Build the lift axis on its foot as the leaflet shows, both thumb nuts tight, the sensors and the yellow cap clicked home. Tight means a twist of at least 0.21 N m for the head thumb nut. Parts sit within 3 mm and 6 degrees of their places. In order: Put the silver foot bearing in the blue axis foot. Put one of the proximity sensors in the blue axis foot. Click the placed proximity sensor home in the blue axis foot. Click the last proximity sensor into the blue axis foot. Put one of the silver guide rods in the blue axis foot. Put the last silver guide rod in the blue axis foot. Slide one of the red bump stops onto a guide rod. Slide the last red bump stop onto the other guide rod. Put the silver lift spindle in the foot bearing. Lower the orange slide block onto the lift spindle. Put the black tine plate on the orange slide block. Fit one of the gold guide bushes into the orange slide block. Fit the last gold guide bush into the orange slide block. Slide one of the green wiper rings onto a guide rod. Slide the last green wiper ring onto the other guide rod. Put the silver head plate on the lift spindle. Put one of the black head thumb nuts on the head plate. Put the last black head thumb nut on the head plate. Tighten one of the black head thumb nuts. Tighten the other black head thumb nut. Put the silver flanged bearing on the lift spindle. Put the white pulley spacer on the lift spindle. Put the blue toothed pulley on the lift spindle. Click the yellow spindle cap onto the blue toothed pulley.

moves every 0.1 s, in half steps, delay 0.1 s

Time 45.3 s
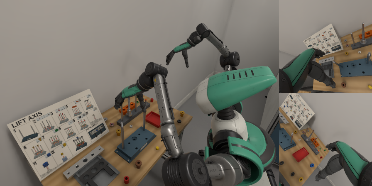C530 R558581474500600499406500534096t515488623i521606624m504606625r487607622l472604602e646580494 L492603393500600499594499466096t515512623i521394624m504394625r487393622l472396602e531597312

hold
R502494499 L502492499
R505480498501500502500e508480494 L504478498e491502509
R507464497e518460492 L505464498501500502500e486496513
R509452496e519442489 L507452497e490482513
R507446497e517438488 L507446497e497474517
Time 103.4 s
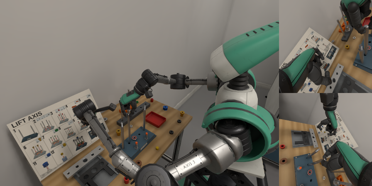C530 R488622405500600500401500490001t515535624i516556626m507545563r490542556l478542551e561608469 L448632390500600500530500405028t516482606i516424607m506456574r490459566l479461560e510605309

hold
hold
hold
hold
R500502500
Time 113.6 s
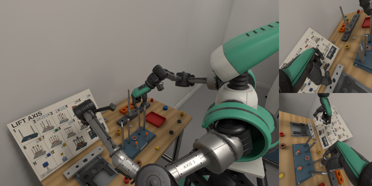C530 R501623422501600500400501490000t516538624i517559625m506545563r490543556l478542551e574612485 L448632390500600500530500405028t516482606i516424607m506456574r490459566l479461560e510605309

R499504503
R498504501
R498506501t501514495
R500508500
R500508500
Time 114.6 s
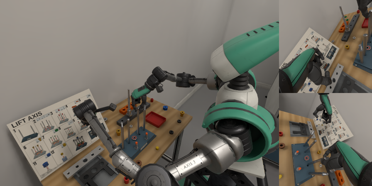C530 R501626423500600500400500490000t518538624i516559625m506545563r490543556l478542551e575613485 L449632390500600500530500405028t516482606i516424607m506456574r490459566l479461560e510605309

R502506499
R502500499
R500492500
R500486500
R500482500
R502486499
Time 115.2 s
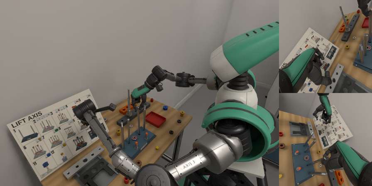C530 R501624423500600500400500490000t517538624i516559625m506545563r490543556l478542551e574613485 L448632390501600500530500405028t516482606i516424607m506456574r490459566l479461560e510605309

hold
hold
Rt499514494i502485494
hold
hold
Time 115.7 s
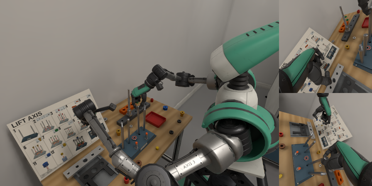C530 R501623423500600500400500490000t516538624i516559625m506545563r490543556l478542551e574612485 L448632390500600500530500405028t516482606i516424607m506456574r490459566l479461560e510605309

hold
R500500500
R503502501
R503504501
R503504501
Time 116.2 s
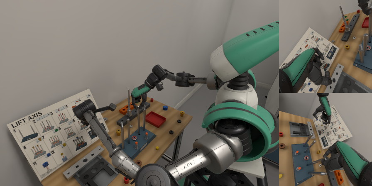C530 R501623423500600500400500490000t515538624i516559625m506545562r490543556l478542551e574612485 L448632390500600500530500405028t516482606i516424607m506456574r490459566l479461560e510605309

R503504501
R504504500
R502506499
R502508499
R500508500
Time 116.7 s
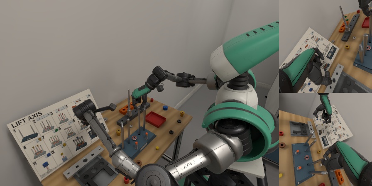C530 R501625423500600500400500490000t515538624i516559625m506545562r490543556l478542551e575613485 L448632390500600500530500405028t516482606i516424607m506456574r490459566l479461560e510605309

R500506500
hold
hold
hold
R506502498
R509506496
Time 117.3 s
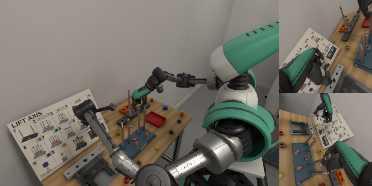C530 R501627423500600500400500490000t515538624i516559625m506545562r490543556l478542551e575614486 L448632390500600500530500405028t516482606i516424607m506456574r490459566l479461560e510605309

R507510495
R503512497
R502512499
R501510502
R500506500
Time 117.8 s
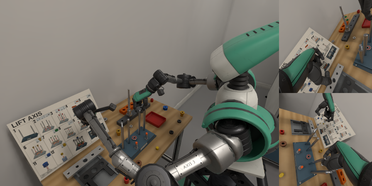C530 R502630422500600500400500490000t515538624i516558625m506545562r490543556l478542551e576616486 L448632390500600500530500405028t516482606i516424607m506456574r490459566l479461560e510605309

hold
hold
Rt502515495i502487495
Rt502512496i502490496
Rt501504499i501496499
R500494500t500499500i500501500
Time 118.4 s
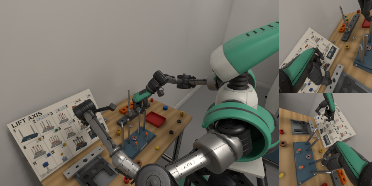C530 R502631422500600500400500490000t515537624i516559625m506545562r490543556l478542551e576616486 L448632390500600500530500405028t516482606i516424607m506456574r490459566l479461560e510605309

R500478500t500499500
R503462501t500498500i500501500
R507460506t500498500i500502500
R512464512t499492500i499507500m500499503r500498502l500499502
R531468537t500487500i499512500m500499504r500499503l500499503e523484529
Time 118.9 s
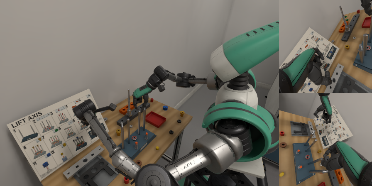C530 R503623423500600500400500490004t515534624i516561625m506545563r490543556l478542551e575613486 L448632390500600500530500405028t516482606i516424607m506456574r490459566l479461560e510605309

R549472566t500485500i499513500m500499508r500498507l501498506
R559482594m500500505l500499504
R562498615m500500506
R550516624m500500504r500500502l500500502
R538534627r500500502
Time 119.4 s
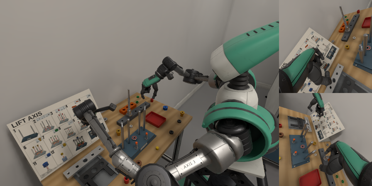C530 R516619445499600500400499490026t515519624i515575625m506544572r490540563l478540556e591612498 L448632390500600500530500405028t516482606i516424607m506456574r490459566l479461560e510605309

R527550625r500500502
R519560622m500500501r500500502l500500501
R513568618
R509574614l501500501
R506578612
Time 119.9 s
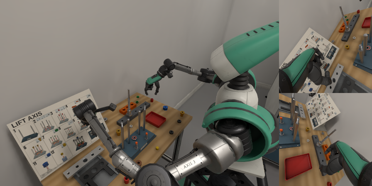C530 R522634478500600500400500490027t515518624i515576625m506544574r490540566l478540558e620614507 L448632390500600500530500405028t516482606i516424607m506456574r490459566l479461560e510605309

R505580611502500499500
R507580610l500499501
R511580608500500500500e522498500
R516574604500500500500
R520564594
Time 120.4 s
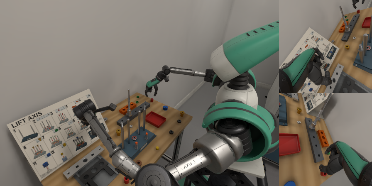C530 R524656508500600500400500490027t515518624i515576625m506544574r490540566l479539560e631614507 L448632390500600500530500405028t516482606i516424607m506456574r490459566l479461560e510605309

R520548574
R516534554
R510528528
R504524509
R501516502
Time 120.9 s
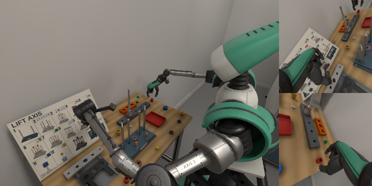C530 R528667523500600500400500490027t515518624i515576625m506544574r490540566l479539560e633615506 L448632390500600500530500405028t516482606i516424607m506456574r490459566l479461560e510605309

hold
hold
hold
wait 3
R499512498500498500500t500506500i500495500
R498524496t500511500i500490500
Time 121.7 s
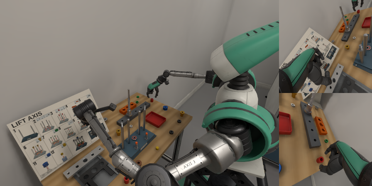C530 R528669523500600500400500490026t515518624i515576625m506544574r490540566l479539560e633616506 L448632390500600500530500405028t516482606i516424607m506456574r490459566l479461560e510605309

R498530496t500512500i500489500
R500526500t500511500i500489500
R502516499t500501500i500499500
Rt501505498i501495498m500500498r500500499l500500498
Rt501509497i502491497m500500497r500500497l501500497
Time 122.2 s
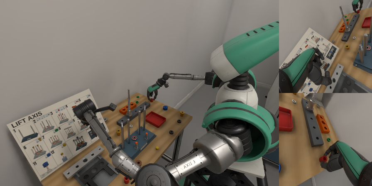C530 R527675522500600500401500490010t515529625i515565625m506544574r490540566l479539560e632618505 L448632390500600500530500405028t516482606i516424607m506456574r490459566l479461560e510605309

Rt501510497m500500497
R500500500i501491498m500500497r500500497l501501497
Rm500500497r500500497
Rm500500497l500500498
Rm500500497r500500497l500500498
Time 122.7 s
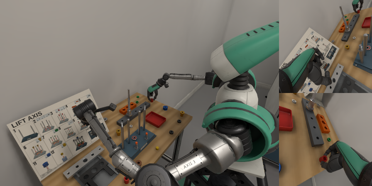C530 R528675522500600500401500490008t515531624i515564625m506544569r490540561l479540555e632618505 L448632390500600500530500405028t516482606i516424607m506456574r490459566l479461560e510605309

hold
Rm500500497r500501497l500501498
hold
Rm500500497l500501498
Rr499501498
R500502500
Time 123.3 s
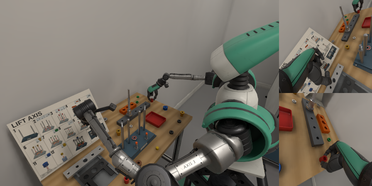C530 R528675522500600500401500490008t515531624i515564625m507544564r490541557l479541552e632618505 L448632390500600500530500405028t516482606i516424607m506456574r490459566l479461560e510605309

Rm500501499r499501499l500501499
hold
hold
R500482500
R499464498
R498458494
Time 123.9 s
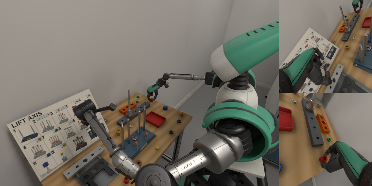C530 R528674522500600500401500490009t515531624i515564625m507545563r490542556l478542551e632618505 L448632390500600500530500405028t516482606i516424607m506456574r490459566l479461560e510605309

R497462482
R490458455
R484454426
R479444403
R476436391
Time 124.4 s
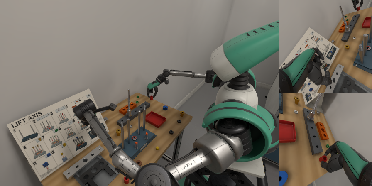C530 R525663513500600500401500490009t515531624i515564625m507545563r490542556l478542551e633615506 L448632390500600500530500405028t516482606i516424607m506456574r490459566l479461560e510605309

R472430386e464500502
R470428389
R469426390498502501500
R467428390
R467428390500502500500
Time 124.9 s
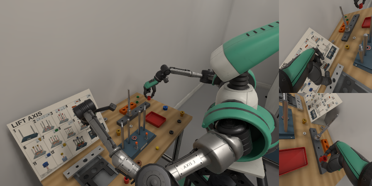C530 R518644483500600500401500490009t515531624i515564625m507545563r490542556l478542551e622616506 L448632390500600500530500405028t516482606i516424607m506456574r490459566l479461560e510605309

R466430388500502500500
R467432386
R468436383500502500500
R469440381e394476455
R471446380500502500500e399470447
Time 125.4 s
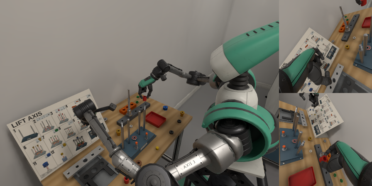C530 R509626453500600500400500492009t515531624i515564625m507545563r490542556l478542551e595616499 L448632390500600500530500405028t516482606i516424607m506456574r490459566l479461560e510605309

R474454387e411472442
R480462400498502501500e427474444
R485476424
R491486447
R495506474501500502500
